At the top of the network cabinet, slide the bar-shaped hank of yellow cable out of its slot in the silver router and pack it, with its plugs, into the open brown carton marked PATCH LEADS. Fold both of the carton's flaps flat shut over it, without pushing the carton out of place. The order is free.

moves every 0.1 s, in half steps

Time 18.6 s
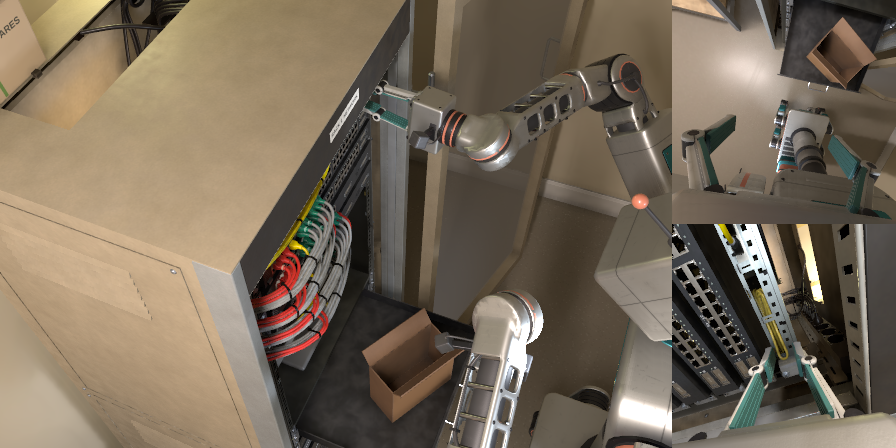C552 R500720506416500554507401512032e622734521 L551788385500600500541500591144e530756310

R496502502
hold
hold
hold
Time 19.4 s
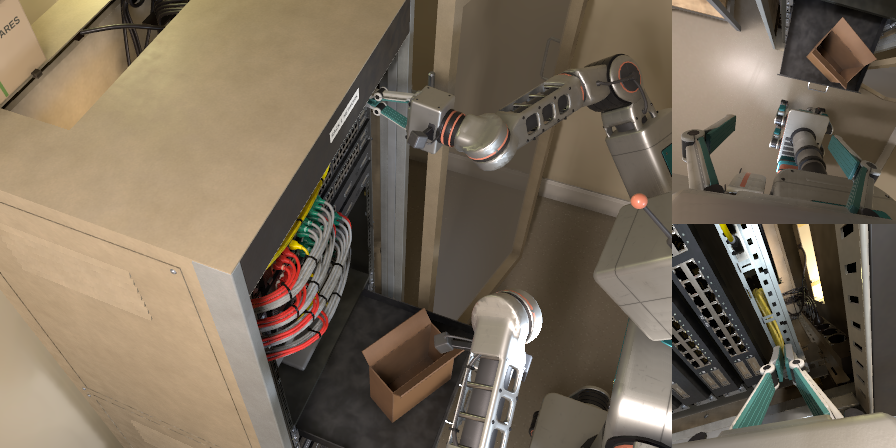C552 R500720507416500554507401512003e622734521 L551788385500600500541500591144e530756310

R524500490
R536496486
R545494488
R556492491
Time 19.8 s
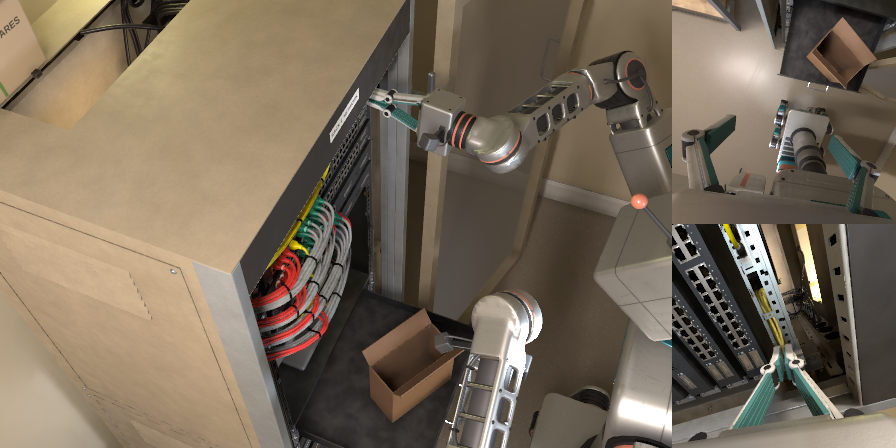C552 R504720505416500554507401512003e625733522 L551788385500600500541500591144e530756310

R570488496
R580482497
R586480501
R582478503
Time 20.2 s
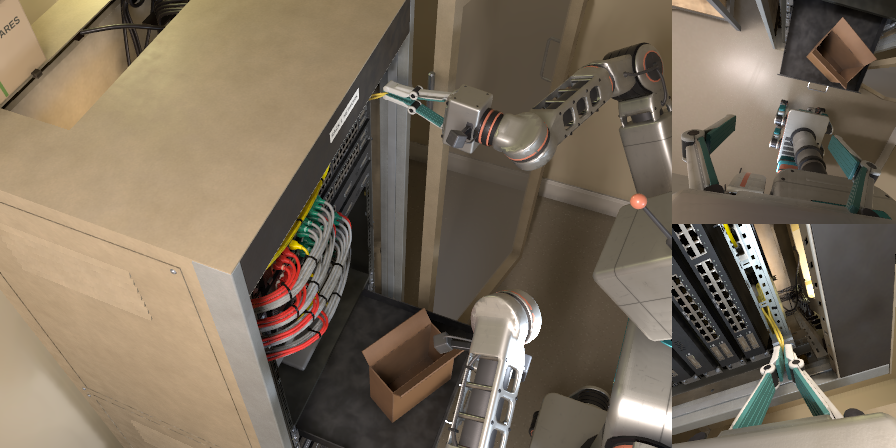C552 R518717504416500554507401512003e633731525 L551788385500600500541500591144e530756310

R574478504e540506529
R564476505e523516531
R556478507e514522531
R548478507e514514522
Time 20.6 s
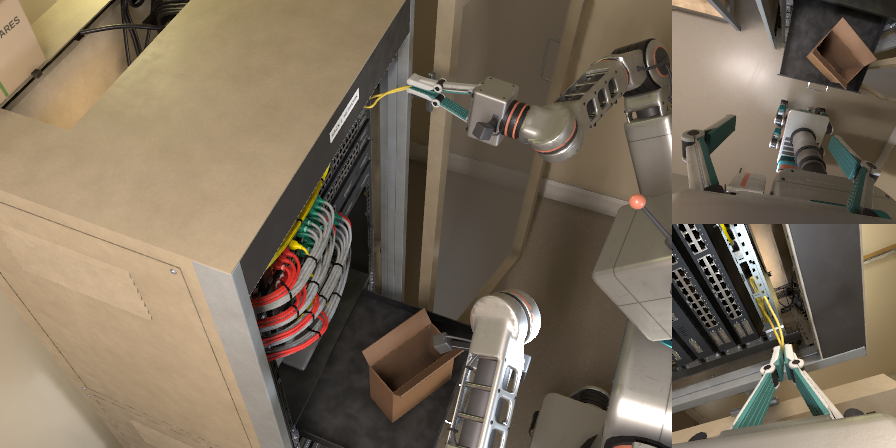C552 R528714504416501554507401512003e638732530 L550789385500600500541500591144e530756310

R547478503e517506516
R538482499e514502511
R536482500e512504510
R540482499e510506511
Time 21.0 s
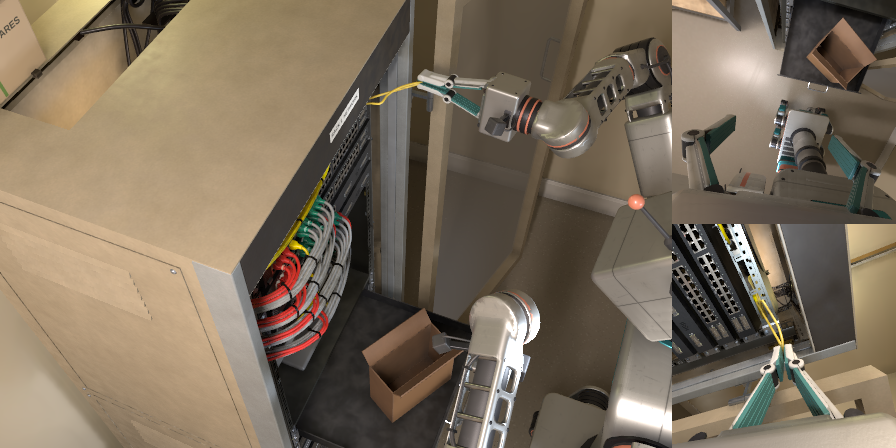C552 R531712504415501553506401512003e640733532 L550789385500600500541500591144e530756310

R543480500e510506511
R532488497e506504508
hold
hold
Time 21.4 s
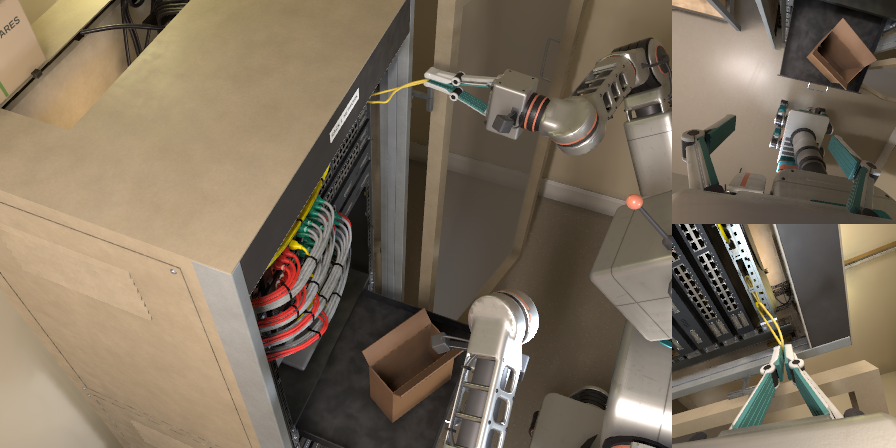C552 R535711504416502554506401512003e640734533 L550789385500600500541500591144e530756310

R521488498
hold
hold
hold
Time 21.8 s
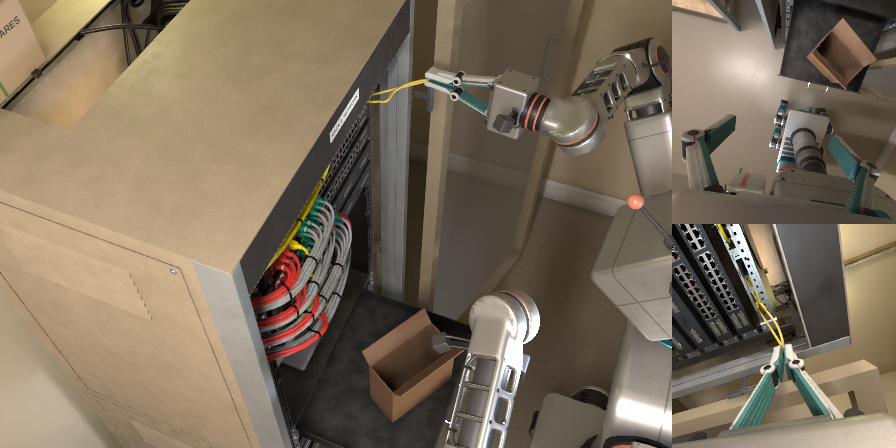C552 R535711504416502554506401512003e640734533 L550788385500600500541500591144e530756310

hold
hold
hold
hold
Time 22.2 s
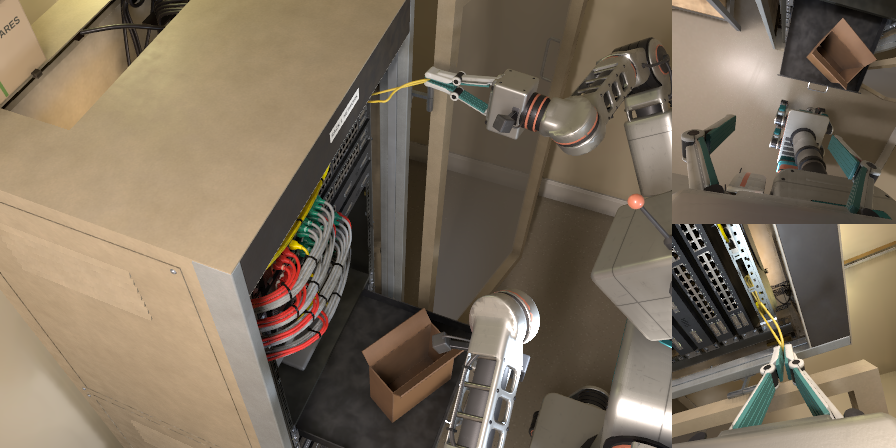C552 R535711504416502554506401512003e640734533 L550788385500600500541500591144e530756310

hold
hold
hold
hold
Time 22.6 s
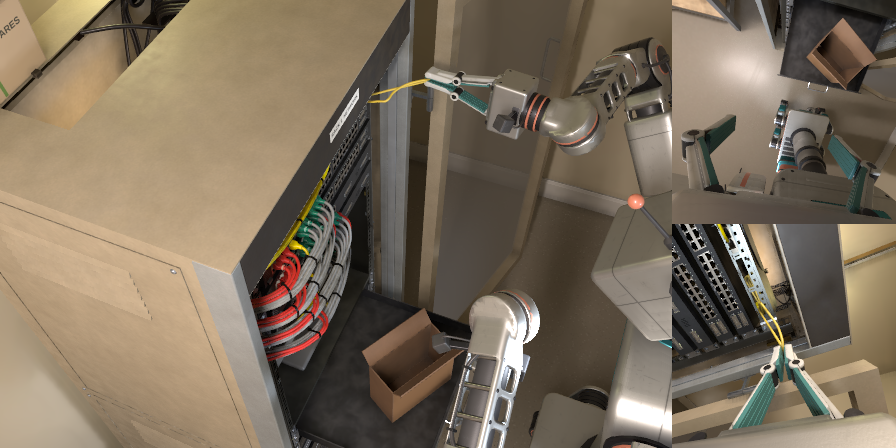C552 R535711504416502554506401512003e640734533 L550789385500600500541500591144e530756310

hold
hold
hold
R515480499
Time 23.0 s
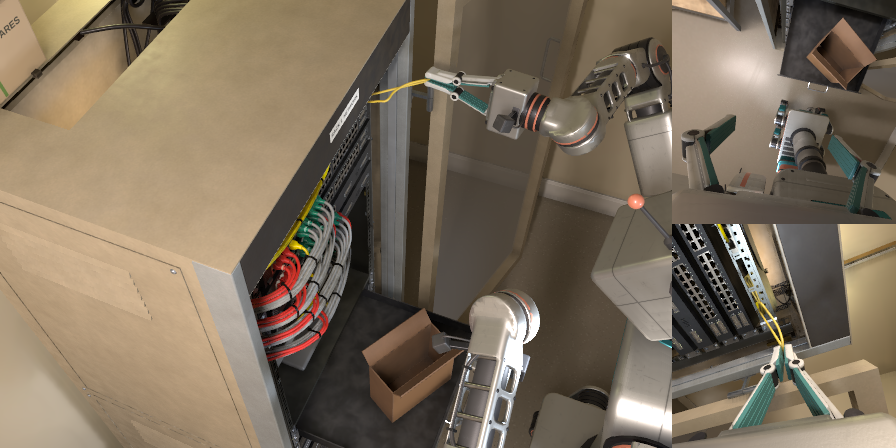C552 R535711504416502554506401512003e640734533 L550789385500600500541500591144e530756310

R511472499
R506464499
R505462497
R504462498
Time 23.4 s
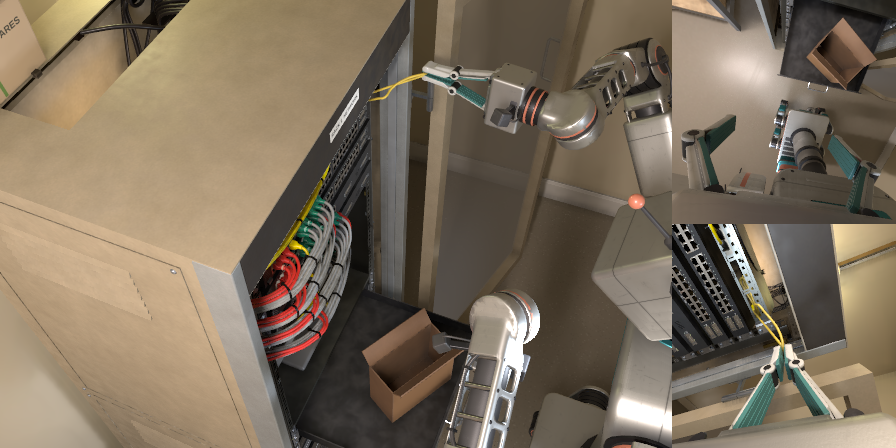C552 R533708505416502554506401512003e639734532 L550789385500600500541500591144e530756310

R503462496
R503462496
R503462496
R503462496
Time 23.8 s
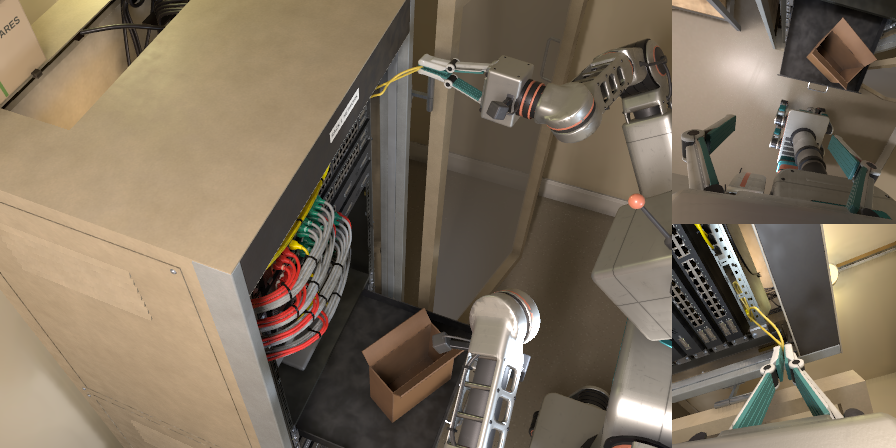C552 R531704505416502554505401512003e638733530 L550789385500600500541500591144e530756310

R503462496
R507468496
hold
hold
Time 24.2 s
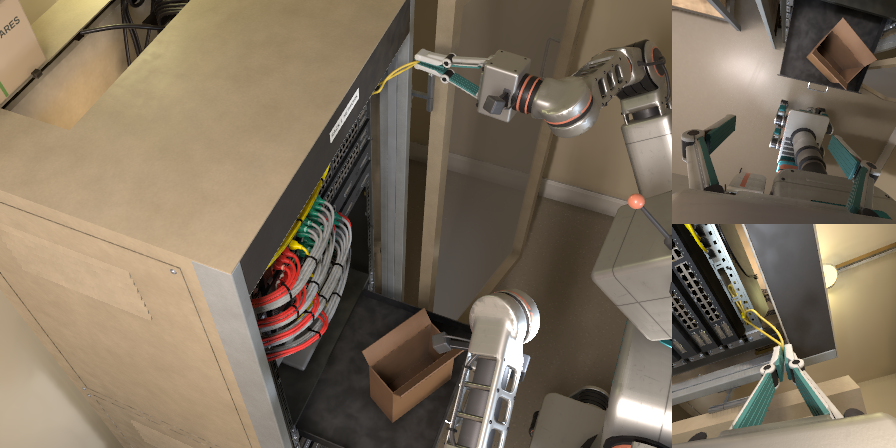C552 R530701505416502554505401512003e636732529 L550789385500600500541500591144e530756310

hold
hold
R520486499
R524488499
R530490501
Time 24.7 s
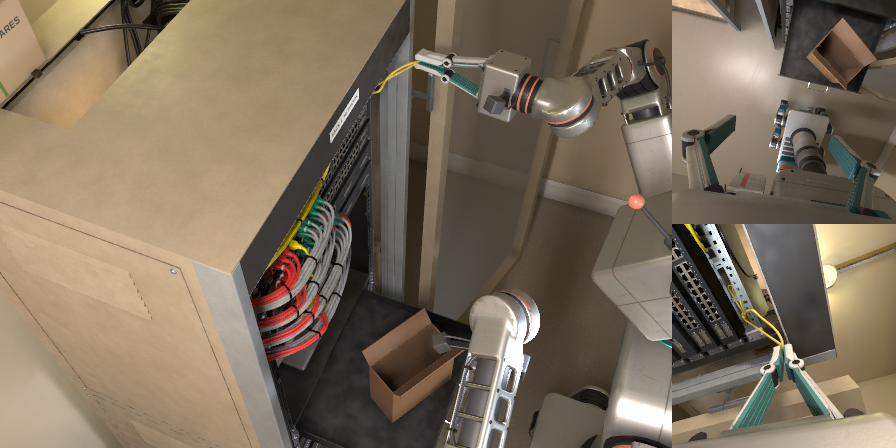C552 R530701505416502554505401512003e636732529 L550789385500600500541500591144e530756310

R531490500
R531492500
R530492501
R530494502
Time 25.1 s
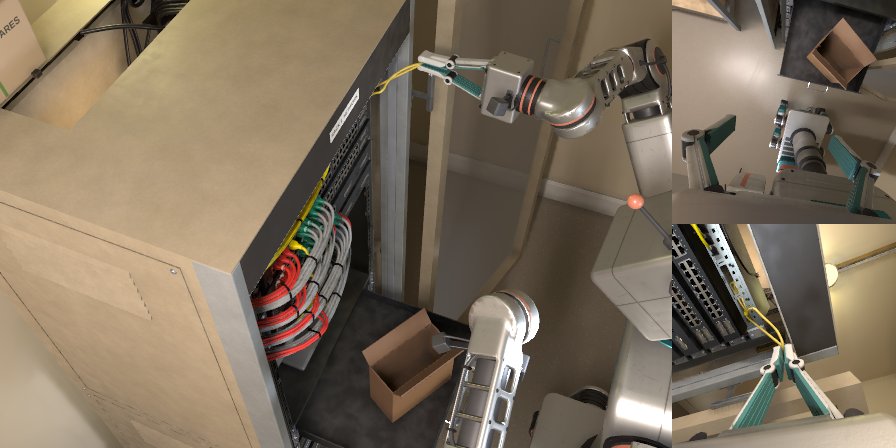C552 R531703505416502554505401512003e638733530 L550789385500600500541500591144e530756310

R530494502
hold
hold
hold
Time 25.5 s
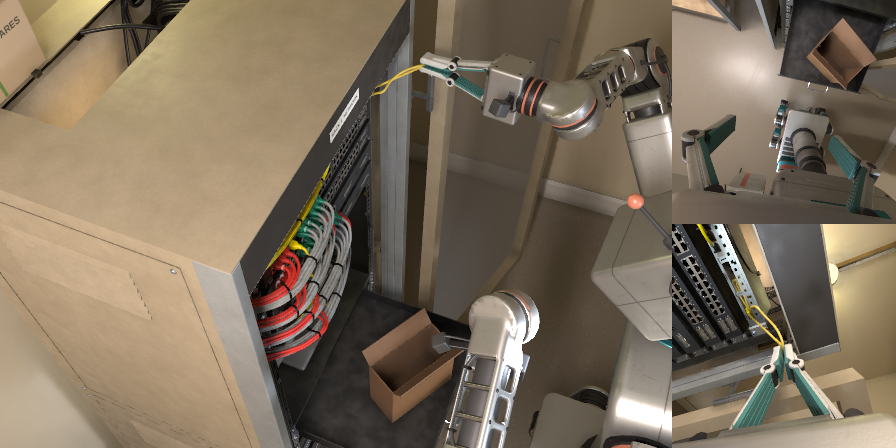C552 R532704506416502554505401512003e639733531 L550789385500600500541500591144e530756310

R523484497
hold
hold
R526484498
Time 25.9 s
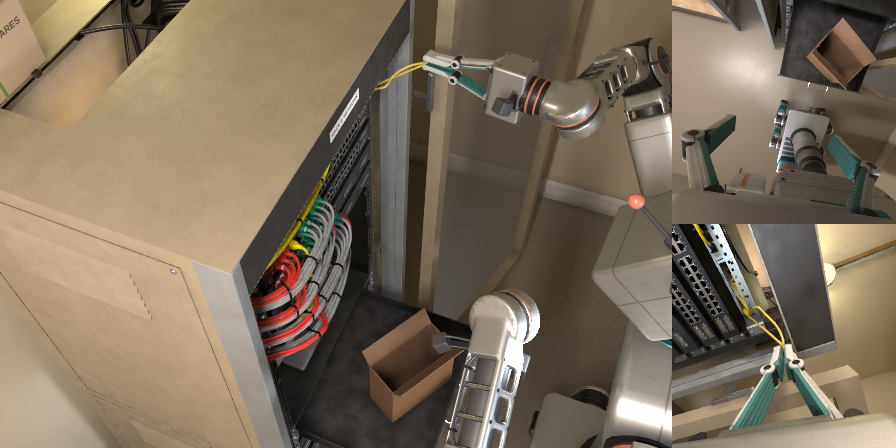C552 R535702506416501554507401512003e639733531 L550788385500600500541500591144e530756310

R513494500
R505498502
R509494500
hold
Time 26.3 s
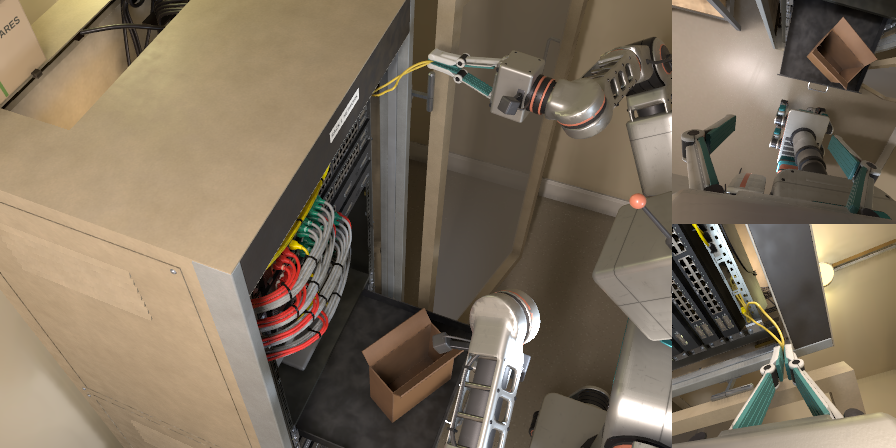C552 R536702506416501554507401512003e640733532 L550789385500600500541500591144e530756310

hold
hold
hold
hold
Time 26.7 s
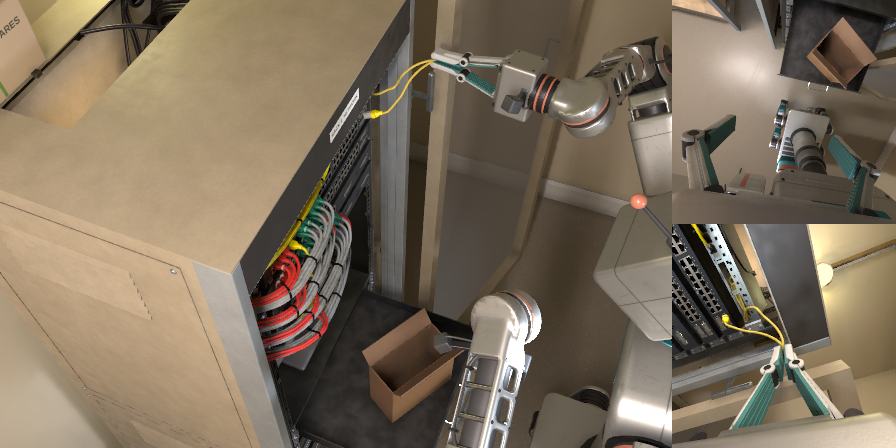C552 R537702506416501554507401512003e641733532 L550789385500600500541500591144e530756310

hold
hold
hold
hold
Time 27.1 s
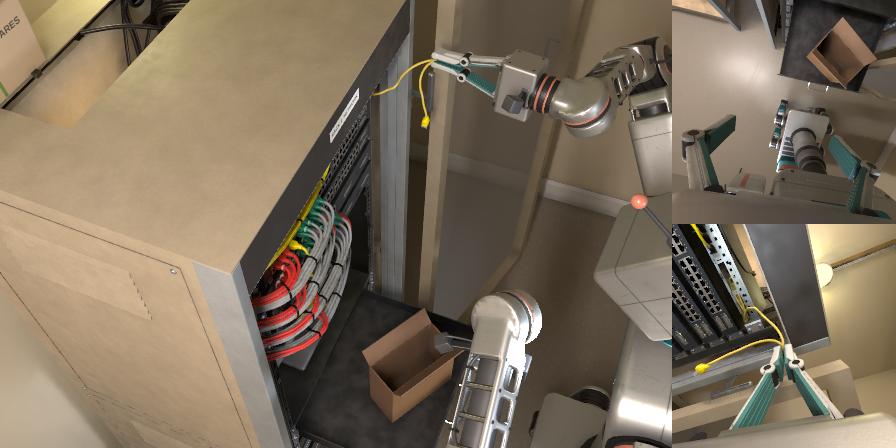C552 R537701506416500554507401512003e641733532 L551788385500600500541500591144e530756310

hold
hold
hold
hold
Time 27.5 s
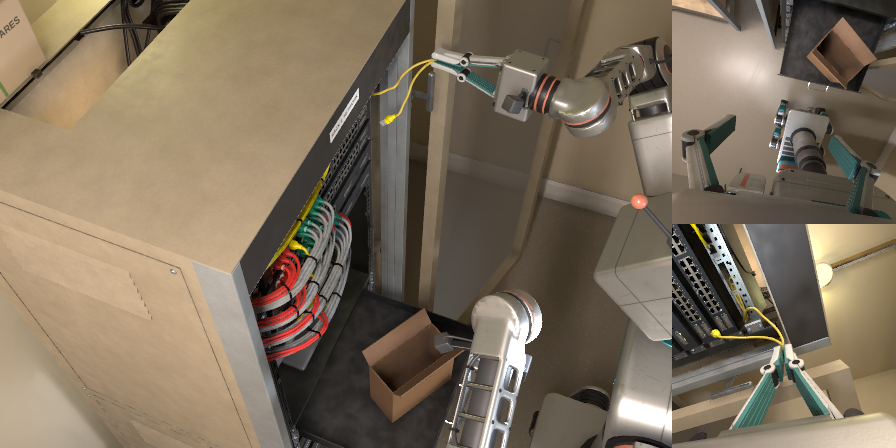C552 R537701505416500554507401512003e641733532 L551788385500600500541500591144e530756310

hold
hold
hold
hold
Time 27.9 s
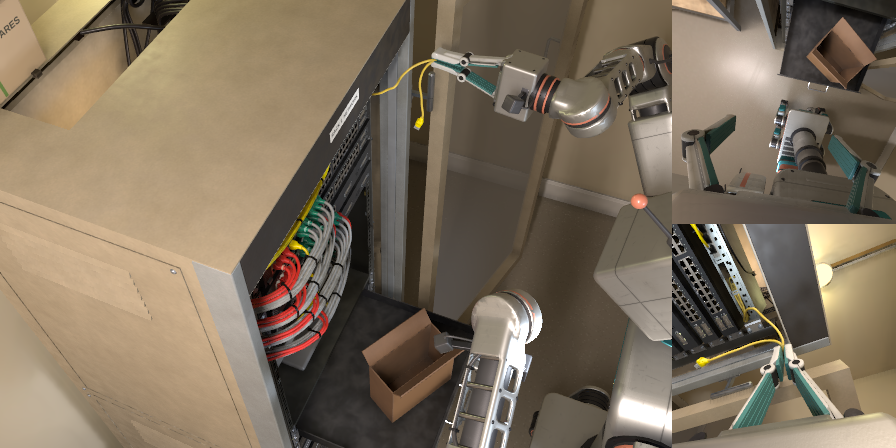C552 R537701505416500554507401512003e641733532 L551788385500600500541500591144e530756310

hold
hold
hold
hold
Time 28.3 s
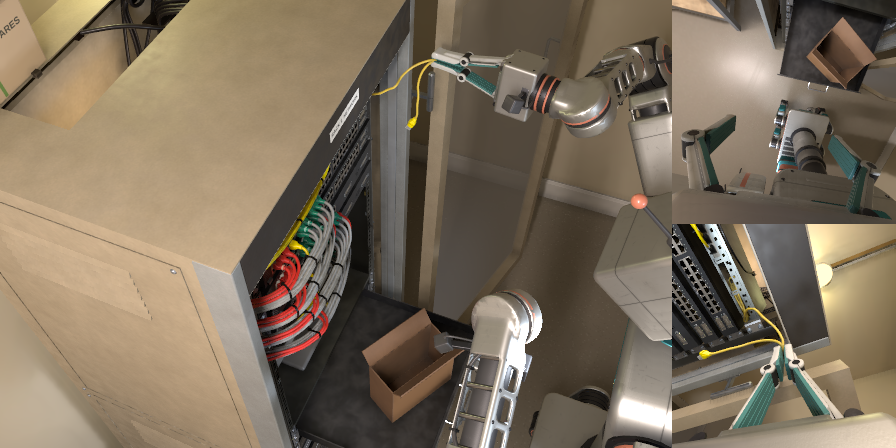C552 R537701505416500554507401512003e641733532 L551788385500600500541500591144e530756310

hold
hold
hold
hold
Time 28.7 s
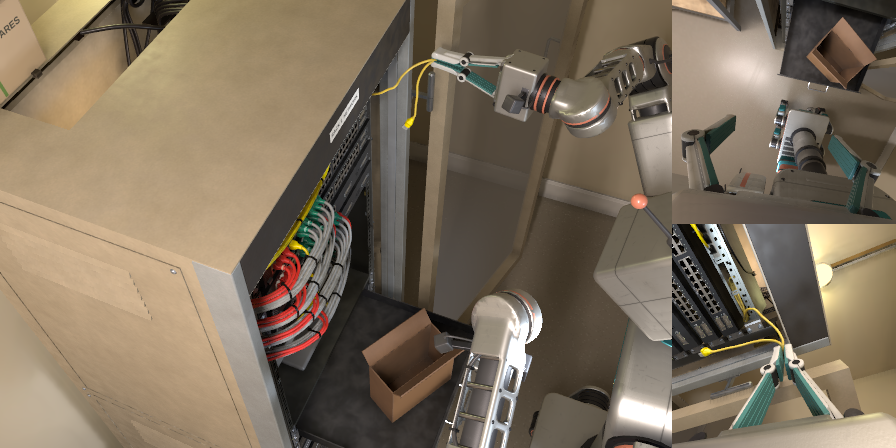C552 R537701505416500554507401512003e641733532 L551788385500600500541500591144e530756310

hold
hold
hold
R520508490497498499500e506502503
